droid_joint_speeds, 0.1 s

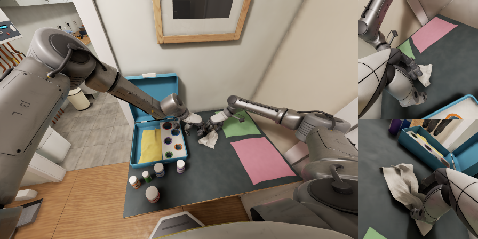R joints 42 63 -53 86 114 -61 -75, 593 -348 18, 1 6 -100, 3 100 6, 31, tips 15 28 134, 25 76 136, 6 74 136, -11 76 133. L joints 106 19 -125 94 4 8 96, 510 -178 137, 0 0 -100, 4 100 0, 40, tips 14 -23 134, 25 -78 135, 7 -79 135, -12 -80 131. Torso joints 811. Base. Head -12 46. Camera 136 -19 661, 68 -14 -72, -20 -98 0

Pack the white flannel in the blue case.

[-0.01, -0.01, 0.02, -0.05, 0.01, -0.03, -0.05, 0.51, 0.000, 0.000, 0.000, -0.004, -0.016, -0.001, 0.001, 0.016, 0.006, 0.000, 0.019, -0.004, 0.00, 0.00, 0.00, 0.00, 0.00, 0.00, 0.00, 0.62, 0.000, 0.000, 0.000, 0.000, 0.000, 0.000, 0.000, 0.000, 0.000, 0.000, 0.000, 0.000, 0.000, 0.000, 0.000, 0.00, 0.00, 0.00]
